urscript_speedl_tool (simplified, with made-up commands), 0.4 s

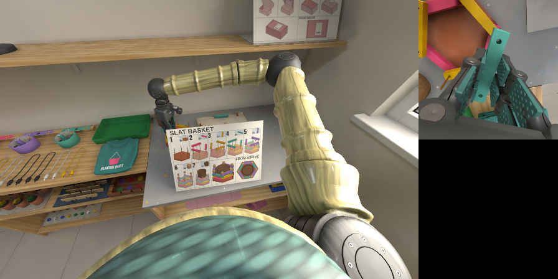R -212 514 553, 0 100 0, -33 0 -94, 17. Base. Head -20 47. Camera 657, 0 73 68, 100 0 0

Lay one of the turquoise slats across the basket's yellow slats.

speedl(in_tool([-0.003, 0.001, 0.060, 0.01, 0.02, 0.01]), a=5)
rq_move(254)
set_base([0.000, 0.000, 0.000])
set_head([0.00, 0.00])
